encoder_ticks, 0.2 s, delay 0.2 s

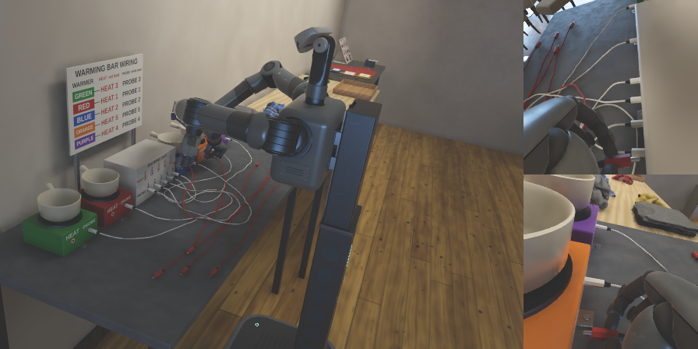R joints 89 62 -118 90 -110 74 -9, 546 -351 27, 36 -6 -93, -33 -94 -6, 0, tips 16 35 107, 25 56 109, 6 45 64, -14 43 56. L joints 92 11 -93 53 -90 95 2, 547 -66 92, 30 -13 -94, 44 -86 26, 0, tips 17 -33 108, 25 -54 110, 6 -45 63, -14 -43 56. Torso joints 699. Base. Camera -207 1378 827, 25 -88 -41, -93 -33 13
3063,2753,705,3075,800,2893,1944,0,16,35,107,25,56,109,6,45,64,-14,43,56,3089,2171,995,2656,1027,3133,2071,0,17,-33,108,25,-54,110,6,-45,63,-14,-43,56,699,0,0,2048

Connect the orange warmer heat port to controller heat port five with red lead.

3060,2746,709,3060,804,2891,1935,0,20,47,101,24,45,102,6,45,64,-13,43,56,3089,2165,995,2638,1026,3131,2057,0,22,-46,102,24,-42,102,6,-45,63,-14,-43,56,699,0,0,2048
